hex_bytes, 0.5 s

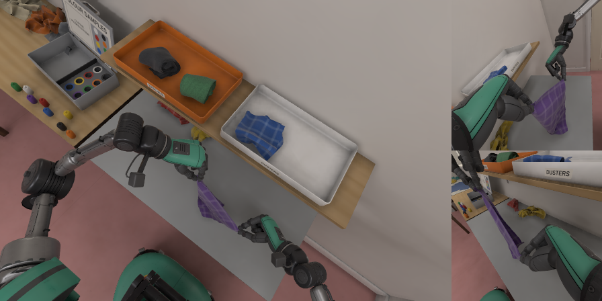R 133 742 70, -69 73 3, 11 7 99, 0, tips 15 41 125, 17 50 125, 6 45 63, -10 43 56, -22 42 51. L -4 626 193, 22 96 -19, -97 20 -10, 0, tips 16 -39 125, 17 -52 126, 6 -45 63, -10 -43 56, -22 -42 51. Base. Camera 978, 10 91 40, 99 -11 0

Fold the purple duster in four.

7C17416137845486EAFFF80080080080080080080080080080080080080080080081E86895182C82F555FFF800800800800800800800800800800800800800800800800800800
